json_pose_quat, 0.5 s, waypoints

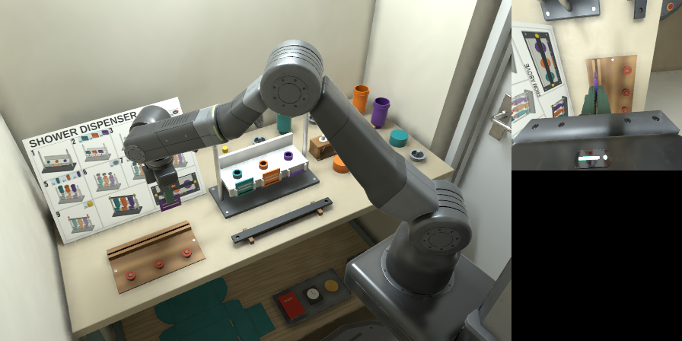R 535 413 142, 0 0 -100, -99 11 0, 3. Base. Camera -230 614 907, 63 -39 -67, -54 -84 -3
{"arm": {"position": [0.535, 0.413, 0.142], "rotation": [0.000, -0.666, 0.746, 0.003], "gripper": 0.003}, "base": [0.000, 0.000, 0.000]}

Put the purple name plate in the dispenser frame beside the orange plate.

{"arm": {"position": [0.514, 0.229, 0.174], "rotation": [-0.002, -0.666, 0.746, 0.001], "gripper": 0.000}}
